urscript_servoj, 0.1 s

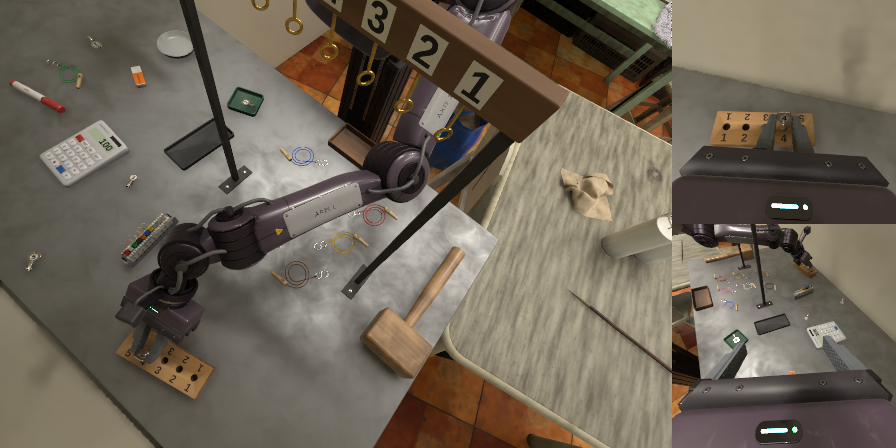R joints 48 114 -49 116 -37 54 -126, 409 -341 272, 32 74 -59, 94 -32 11, 110. L joints 51 17 -43 55 -13 -51 -119, 795 199 55, 73 16 -66, 21 -98 0, 21. Torso joints 733. Base. Camera 645 370 669, -37 -15 -92, -67 72 15
servoj([0.8411, 1.9983, -0.8537, 2.0308, -0.6393, 0.9485, -2.1956]) # right
rq_move(0) # right
servoj([0.8974, 0.2984, -0.7583, 0.9627, -0.2262, -0.8974, -2.0743]) # left
rq_move(206) # left
set_torso([0.733])
set_base([0.000, 0.000, 0.0000])

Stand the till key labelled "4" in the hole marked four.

servoj([0.8414, 1.9984, -0.8530, 2.0314, -0.6396, 0.9481, -2.1948]) # right
servoj([0.8814, 0.3216, -0.8058, 0.9918, -0.1634, -0.8692, -2.0693]) # left
rq_move(255) # left
set_base([0.000, 0.000, 0.0001])
